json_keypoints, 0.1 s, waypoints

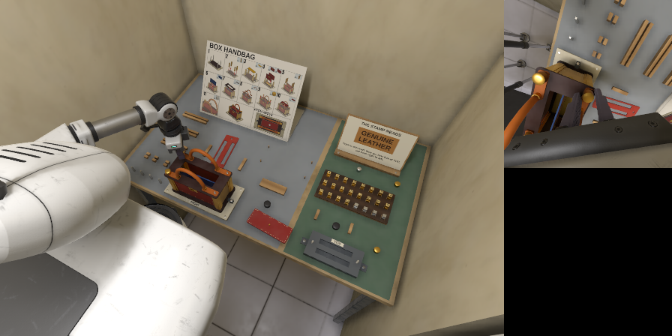R 581 233 145, 0 0 -100, 81 59 0, 25. Base. Camera 142 -304 1007, 47 27 -84, 44 -89 -4
{"arm": {"points": [580.8, 232.8, 264.9, 562.7, 219.5, 144.9, 599.3, 246.2, 144.9]}, "base": [0.0, 0.0, 0.000]}

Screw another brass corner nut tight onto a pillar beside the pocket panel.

{"arm": {"points": [580.3, 232.8, 264.9, 572.5, 226.5, 144.9, 588.5, 239.1, 144.9]}, "base": [-0.6, 0.4, 0.000]}
